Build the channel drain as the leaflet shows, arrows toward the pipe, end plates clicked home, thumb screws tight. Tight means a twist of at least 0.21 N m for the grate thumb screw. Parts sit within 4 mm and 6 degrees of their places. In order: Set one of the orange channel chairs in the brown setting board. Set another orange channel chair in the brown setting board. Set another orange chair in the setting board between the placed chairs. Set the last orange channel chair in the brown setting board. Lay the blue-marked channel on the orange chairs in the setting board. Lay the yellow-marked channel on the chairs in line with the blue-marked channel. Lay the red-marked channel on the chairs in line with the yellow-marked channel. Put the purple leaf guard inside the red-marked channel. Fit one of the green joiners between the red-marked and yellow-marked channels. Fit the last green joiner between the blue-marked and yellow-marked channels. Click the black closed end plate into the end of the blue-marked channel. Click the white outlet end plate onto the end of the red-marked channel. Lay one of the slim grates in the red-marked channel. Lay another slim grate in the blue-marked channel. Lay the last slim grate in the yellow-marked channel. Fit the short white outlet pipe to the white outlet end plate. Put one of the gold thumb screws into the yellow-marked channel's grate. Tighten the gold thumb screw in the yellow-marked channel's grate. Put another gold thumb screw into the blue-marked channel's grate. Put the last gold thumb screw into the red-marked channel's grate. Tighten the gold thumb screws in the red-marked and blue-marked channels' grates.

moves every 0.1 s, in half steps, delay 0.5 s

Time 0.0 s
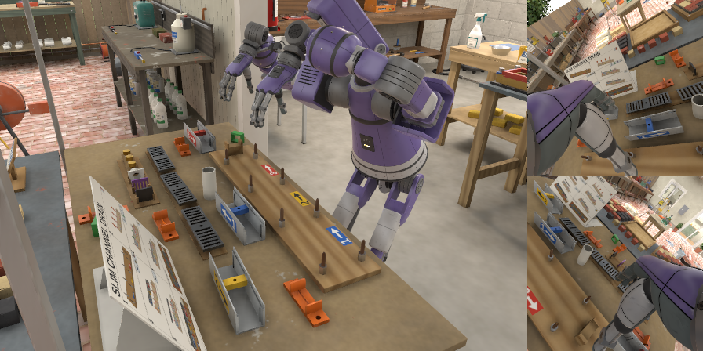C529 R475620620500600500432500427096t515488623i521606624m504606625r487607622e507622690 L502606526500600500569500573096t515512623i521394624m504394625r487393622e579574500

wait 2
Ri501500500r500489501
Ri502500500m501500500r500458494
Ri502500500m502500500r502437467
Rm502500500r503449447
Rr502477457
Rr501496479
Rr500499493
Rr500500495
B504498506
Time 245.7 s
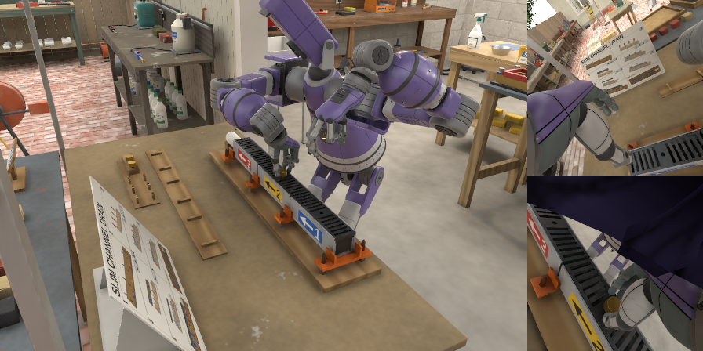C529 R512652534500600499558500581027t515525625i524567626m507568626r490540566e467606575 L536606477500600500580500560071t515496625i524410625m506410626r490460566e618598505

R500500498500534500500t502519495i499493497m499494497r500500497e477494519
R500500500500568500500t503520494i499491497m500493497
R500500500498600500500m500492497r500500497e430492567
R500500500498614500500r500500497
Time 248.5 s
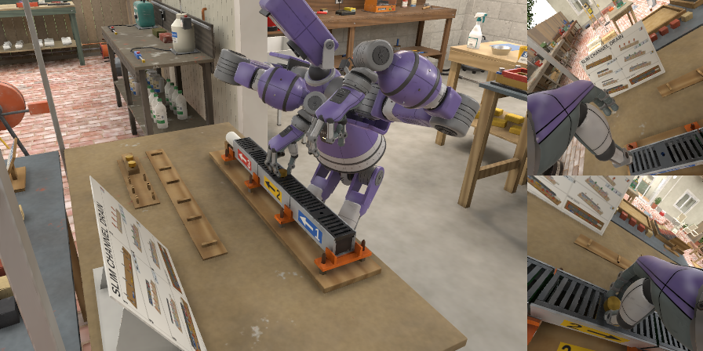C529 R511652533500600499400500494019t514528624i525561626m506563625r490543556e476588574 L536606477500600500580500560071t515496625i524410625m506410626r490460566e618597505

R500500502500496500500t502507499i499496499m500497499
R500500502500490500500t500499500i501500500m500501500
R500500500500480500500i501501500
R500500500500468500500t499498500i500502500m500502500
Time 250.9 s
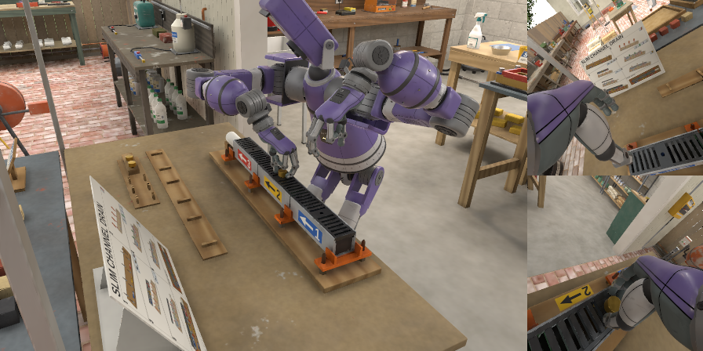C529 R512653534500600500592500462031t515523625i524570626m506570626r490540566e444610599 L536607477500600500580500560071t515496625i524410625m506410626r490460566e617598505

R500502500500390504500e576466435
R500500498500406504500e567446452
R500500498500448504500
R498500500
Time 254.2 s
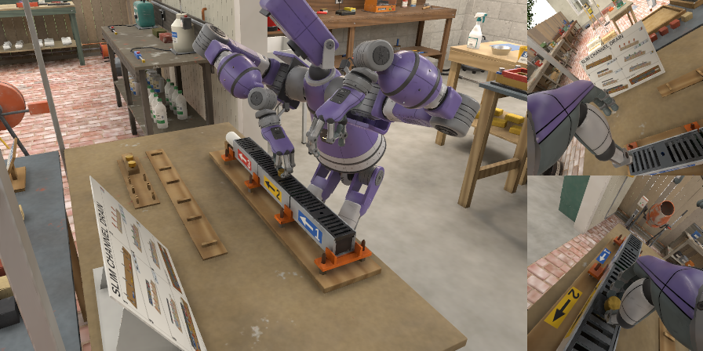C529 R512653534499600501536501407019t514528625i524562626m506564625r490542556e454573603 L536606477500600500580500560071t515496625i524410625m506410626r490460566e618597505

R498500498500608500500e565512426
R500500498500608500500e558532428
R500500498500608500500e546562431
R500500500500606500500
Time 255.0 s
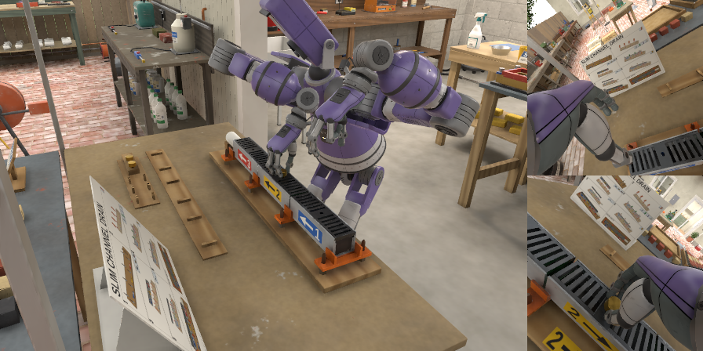C529 R512653533500600499411500454019t514528625i524561626m506563625r490543556e471583579 L536606477500600500580500560071t515496625i524410625m506410626r490460566e618597505

R500500500
Rt502514497i498492498m500494498
R500500500500494500500t501505499i499497499m500498499
R500500500500488500500t500499500i500501500m500501500
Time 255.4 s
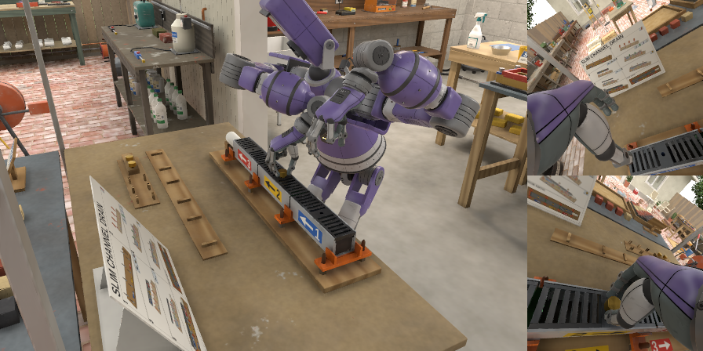C529 R512653533500600500400500501019t514528625i524562626m506563625r490543556e477588573 L536606477500600500580500560071t515496625i524410625m506410626r490460566e618597505

R500500500500478500500t500499500i500501500m500501500
R500500500500462500500t500498500i500502500m500502500
R500502500500430500500t500498500i500502500m500502500
R500500500500400500500t500495500i500506500m500505500r500499502e437502542
R500500500500388500500t500497500r500499505
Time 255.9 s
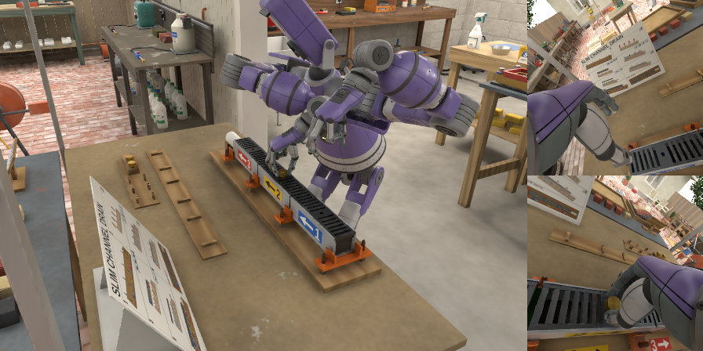C529 R512653533500600500400500498021t515528625i524562626m506564625r490543556e477588573 L536606477500600500580500560071t515496625i524410625m506410626r490460566e618598505

R500500500500382498500t500499500r500497506
R500500502500382498500r500498506
R500500502500384500500r500499505
R500500500500386500500r500500504
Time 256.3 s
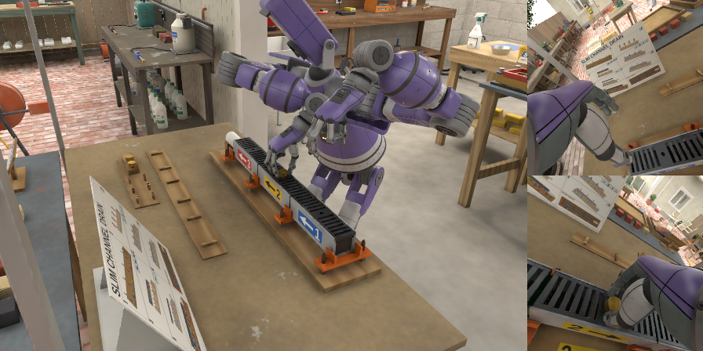C529 R512653533499600500409500459026t515525625i524565626m506566625r490543556e469587578 L536606477500600500580500560071t515496625i524410625m506410626r490460566e618598505

R500500500500390498500e460502565
R500500500500404498500e485466545
R500498498500418498500
R498498496500424498500
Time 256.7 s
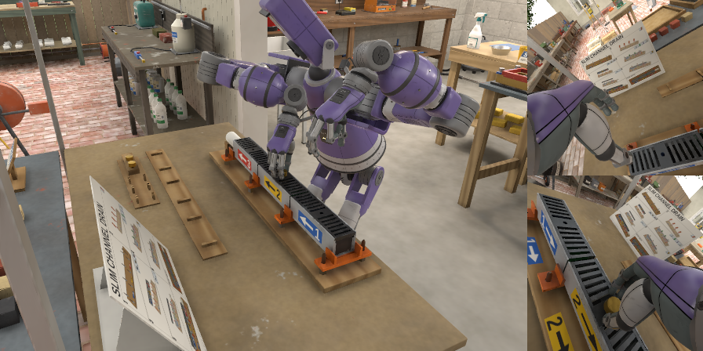C529 R512653533499600500472500404032t515523625i524570626m506570625r490540563e451592594 L536606477500600500580500560071t515496625i524410625m506410626r490460566e618598505

R498500498502422498500
R498500500500418500500
R500500500500414500500e510558463
R500500500500404500500
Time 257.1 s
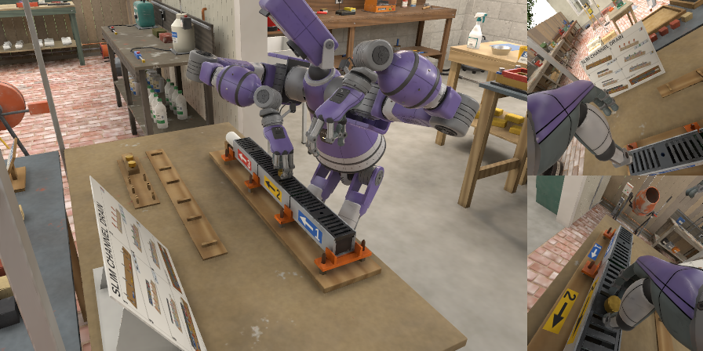C529 R512653534498600500547501412032t515523625i524570626m506570625r490540566e445590604 L536606477500600500580500560071t515496625i524410625m506410626r490460566e618597505

R500500500500390500500e543544427
R500500500500382500500
R502500500500380502500e575510413
R502500500500380502500
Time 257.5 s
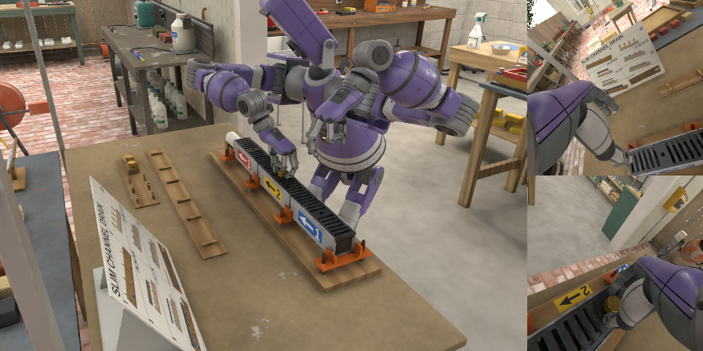C529 R512653534499600500588500453032t515523625i524570626m506570625r490540566e445602600 L536606477500600500580500560071t515496625i524410625m506410626r490460566e618597505

R500500500500386502500e582476431
R500502500502426502500
R498500500500472504500
Re506488496
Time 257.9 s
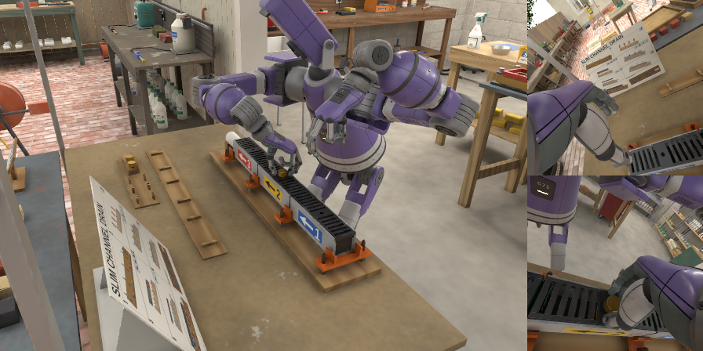C529 R512653534501600499595500531032t515523625i524570626m506570625r490540566e456610584 L536606477500600500580500560071t515496625i524410625m506410626r490460566e618597505

R498500500
hold
hold
hold
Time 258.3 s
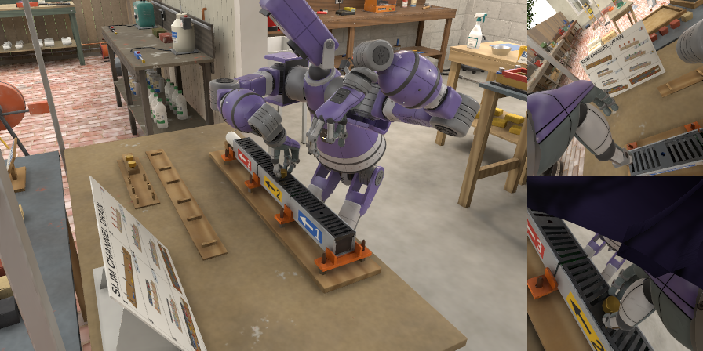C529 R512653534501600500556499583032t515523625i524570626m506570625r490540566e468607574 L536606477500600500580500560071t515496625i524410625m506410626r490460566e618597505

R500500500500502500500t500507500i500493500m500495500
R500500500500504500500
R500500500500506500500t500507500i500492500m500495500
R500500500500506500500t500501499i500495499m500495500
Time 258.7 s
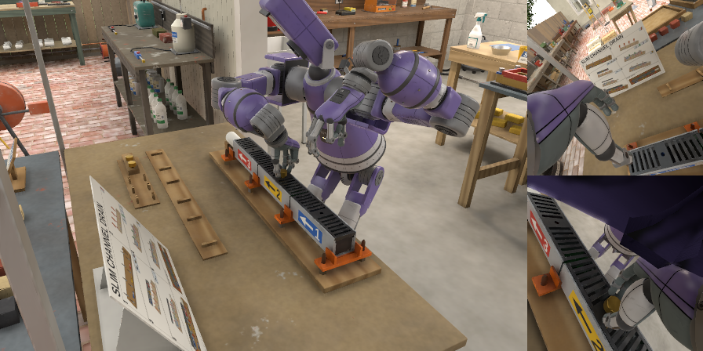C529 R512653534500600500556500583032t515523625i524570626m506570625r490540566e468605574 L536606477500600500580500560071t515496625i524410625m506410626r490460566e618597505

R500500500500508500500i499497499m500495500
R498500500500512500500t500504499i499496499m500499500
R498500500500522500500t502518495i498491497m500495497r500500499
R500500500500534500500t503528491i498485495m500490495r500500497
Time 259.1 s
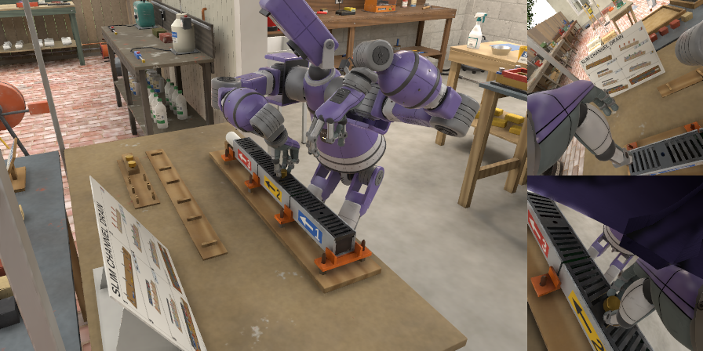C529 R512653534500600500558500582023t515527625i524564626m506566625r490540566e467606575 L536606477500600500580500560071t515496625i524410625m506410626r490460566e618597505

R500500500500562500500t504528491i498485495m500488495e456498537
R500500500500588500500t505527491r500500497
R500500500500602500500t505528490i496484495m499488495r500500497e434488568
R500500500498604500500t506531488i496483494m499486494
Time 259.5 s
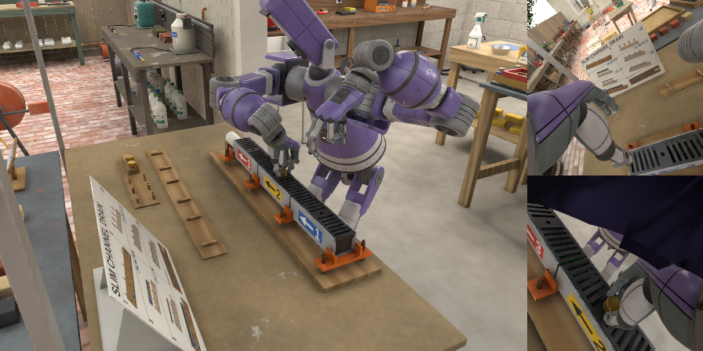C529 R512653534500600500566500575021t514528625i524563626m506564626r490540566e465606576 L536606477500600500580500560071t515496625i524410625m506410626r490460566e618597505

R500502500498606500500t507534486i496481493m499484493r500500497e445466580
R500502500498604498500t507536484i496480492m499484492r500501497
R500502500498596498500e481432555
R500500498500586498500t507536484r500501498e504410538
